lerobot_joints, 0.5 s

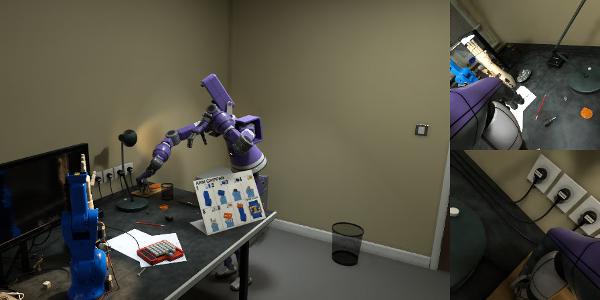R joints 95 29 -99 69 41 -72 107, 621 -230 49, 0 0 -100, 66 -75 0, 0, tips 15 34 124, 16 55 125, 6 43 70, -10 40 62. L joints 104 49 -42 131 72 -114 65, 430 172 422, 0 0 -100, -100 0 0, 96, tips 15 12 123, 21 -106 124, 4 -106 125, -13 -107 122. Torso joints 442. Base. Camera 1575 2010 908, -58 -78 -23, -81 59 1
{"right_j1.pos": 95.0, "right_j2.pos": 29.0, "right_j3.pos": -99.4, "right_j4.pos": 68.6, "right_j5.pos": 40.6, "right_j6.pos": -72.4, "right_j7.pos": 106.5, "right_grip.pos": 0, "right_thumb_x.pos": 14.9, "right_thumb_y.pos": 33.8, "right_thumb_z.pos": 124.3, "right_index_x.pos": 16.2, "right_index_y.pos": 54.8, "right_index_z.pos": 125.4, "right_middle_x.pos": 6.3, "right_middle_y.pos": 43.5, "right_middle_z.pos": 69.6, "right_ring_x.pos": -10.0, "right_ring_y.pos": 40.4, "right_ring_z.pos": 61.9, "left_j1.pos": 104.2, "left_j2.pos": 49.5, "left_j3.pos": -42.4, "left_j4.pos": 130.6, "left_j5.pos": 71.7, "left_j6.pos": -113.8, "left_j7.pos": 64.7, "left_grip.pos": 100, "left_thumb_x.pos": 15.1, "left_thumb_y.pos": 12.0, "left_thumb_z.pos": 123.1, "left_index_x.pos": 21.1, "left_index_y.pos": -105.7, "left_index_z.pos": 124.2, "left_middle_x.pos": 4.0, "left_middle_y.pos": -106.2, "left_middle_z.pos": 125.3, "left_ring_x.pos": -12.5, "left_ring_y.pos": -106.9, "left_ring_z.pos": 121.5, "t1.pos": 441.7, "forward.pos": 0.0, "left.pos": 0.0, "turn_left.pos": 0.0}

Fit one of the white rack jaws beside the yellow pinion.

{"right_j1.pos": 100.1, "right_j2.pos": 32.5, "right_j3.pos": -99.9, "right_j4.pos": 76.1, "right_j5.pos": 43.5, "right_j6.pos": -76.3, "right_j7.pos": 105.2, "right_grip.pos": 0, "right_thumb_x.pos": 15.0, "right_thumb_y.pos": 37.0, "right_thumb_z.pos": 123.5, "right_index_x.pos": 16.9, "right_index_y.pos": 52.1, "right_index_z.pos": 124.2, "right_middle_x.pos": 6.3, "right_middle_y.pos": 43.4, "right_middle_z.pos": 69.9, "right_ring_x.pos": -10.0, "right_ring_y.pos": 40.4, "right_ring_z.pos": 61.6, "left_j1.pos": 104.5, "left_j2.pos": 49.4, "left_j3.pos": -42.3, "left_j4.pos": 130.6, "left_j5.pos": 71.9, "left_j6.pos": -114.0, "left_j7.pos": 64.8, "left_grip.pos": 100, "left_thumb_x.pos": 15.1, "left_thumb_y.pos": 12.0, "left_thumb_z.pos": 123.1, "left_index_x.pos": 21.1, "left_index_y.pos": -105.7, "left_index_z.pos": 124.2, "left_middle_x.pos": 4.0, "left_middle_y.pos": -106.2, "left_middle_z.pos": 125.3, "left_ring_x.pos": -12.5, "left_ring_y.pos": -106.9, "left_ring_z.pos": 121.5, "t1.pos": 440.6, "forward.pos": -0.3, "left.pos": 0.1, "turn_left.pos": 0.0}
